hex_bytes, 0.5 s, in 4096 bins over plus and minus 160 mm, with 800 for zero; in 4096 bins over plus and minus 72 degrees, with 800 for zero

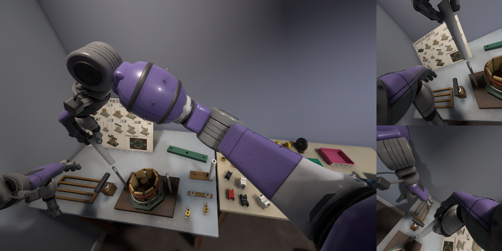R -272 263 247, 0 100 0, -99 0 12, 13, tips 14 32 125, 24 61 126, 7 59 125, -10 41 63. L -371 403 171, 0 100 0, 29 0 -96, 96, tips 15 24 116, 21 -118 116, 4 -118 118, -13 -119 114. Base. Camera 605, 0 65 76, 100 0 0

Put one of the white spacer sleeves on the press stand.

7FD809852800800800FFF800800800800800800800800800800800800800800800800800800000800800800800800800800800800800800800800800800
